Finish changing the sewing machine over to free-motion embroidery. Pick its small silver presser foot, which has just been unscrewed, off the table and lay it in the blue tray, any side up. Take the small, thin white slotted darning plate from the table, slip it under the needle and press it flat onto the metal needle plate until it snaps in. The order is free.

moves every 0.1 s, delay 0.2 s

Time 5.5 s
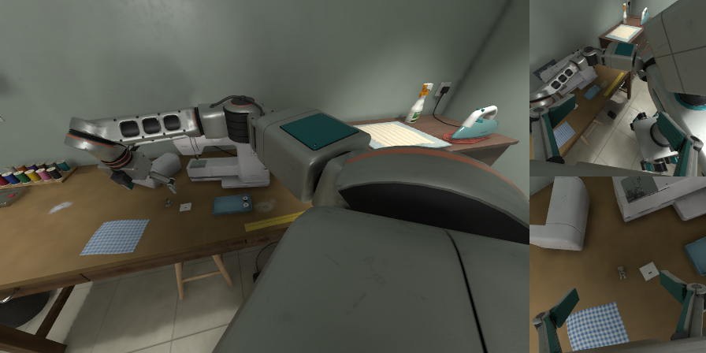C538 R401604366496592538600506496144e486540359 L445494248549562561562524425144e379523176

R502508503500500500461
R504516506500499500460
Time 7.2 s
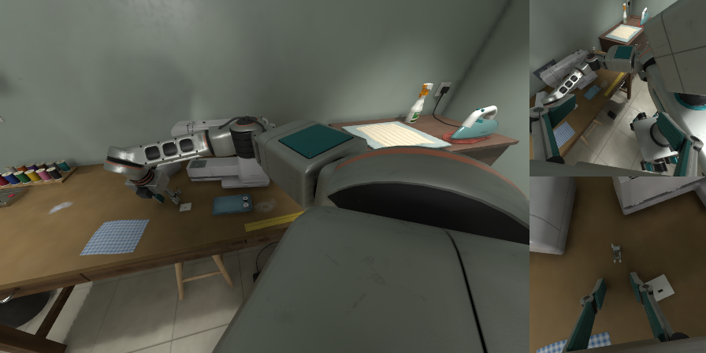C538 R403625374496592538600506498048e489553361 L445494248549562561562524425144e379523176

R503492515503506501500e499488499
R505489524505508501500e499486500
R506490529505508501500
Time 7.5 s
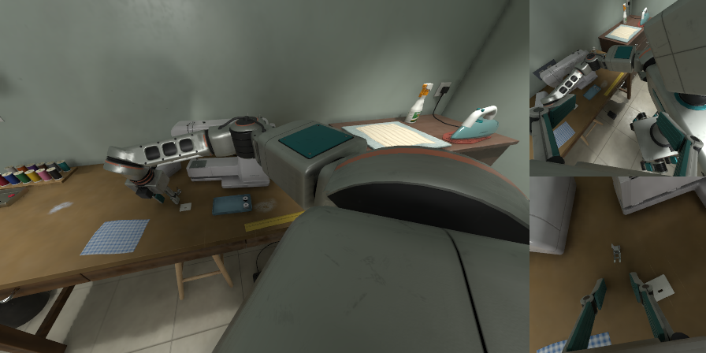C538 R403625375496592539600506497048e488553361 L445494248549562561562524425144e379523176

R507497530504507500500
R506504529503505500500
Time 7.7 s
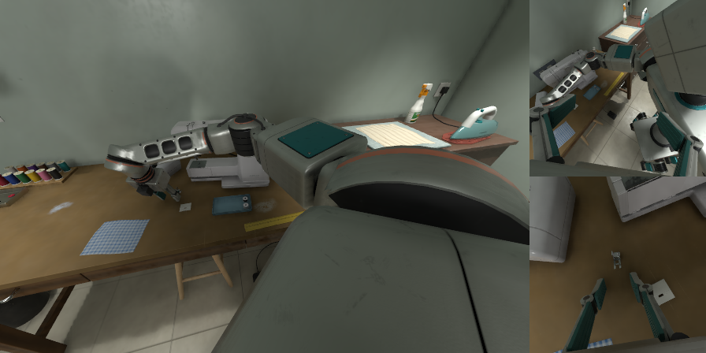C538 R403623378497591541600507493048e488551361 L445494249549562561562524425144e379523176

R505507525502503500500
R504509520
